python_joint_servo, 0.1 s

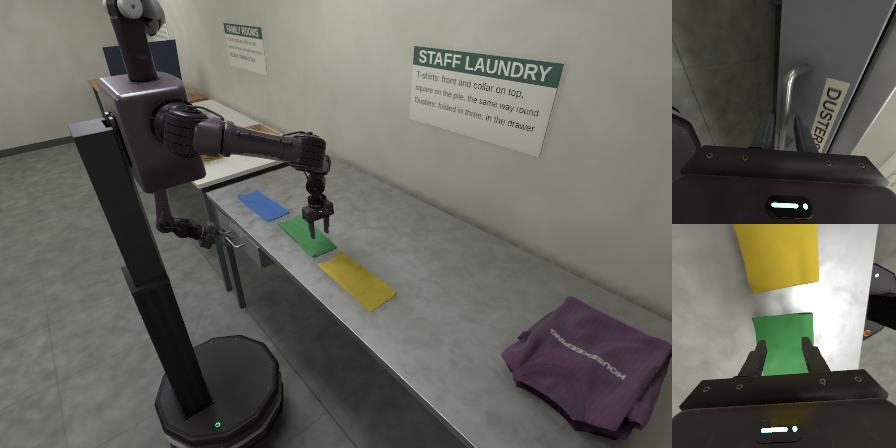R joints 72 24 -108 75 -61 -9 54, 487 -126 885, 0 0 -100, -100 5 0, 50. L joints 4 37 -108 47 63 -7 -1, 269 315 708, 81 -16 -57, 58 0 82, 29. Torso joints 901. Base. Camera -157 -1158 1693, 48 69 -54, 80 -59 -4
right.servo_j([1.259, 0.418, -1.892, 1.301, -1.061, -0.164, 0.939])
right.gripper.move(0.050)
left.servo_j([0.068, 0.645, -1.888, 0.818, 1.104, -0.130, -0.012])
left.gripper.move(0.029)
torso.move(0.901)
base.move(0.000, 0.000, 0.000)

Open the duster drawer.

left.servo_j([0.070, 0.629, -1.880, 0.788, 1.091, -0.122, 0.001])
